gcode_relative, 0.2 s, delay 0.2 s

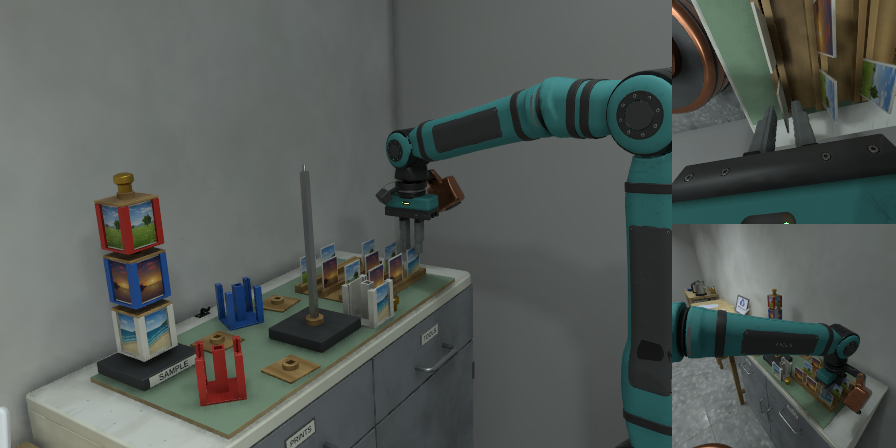R 507 -369 87, 0 0 -100, 92 -38 0, 20. Camera 311 1012 520, 25 -93 -26, -97 -24 -6

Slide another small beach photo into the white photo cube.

G91 G1 X-1.0 Y0.5 Z-0.1 A0.1 B0.1 C0.5 S0.3
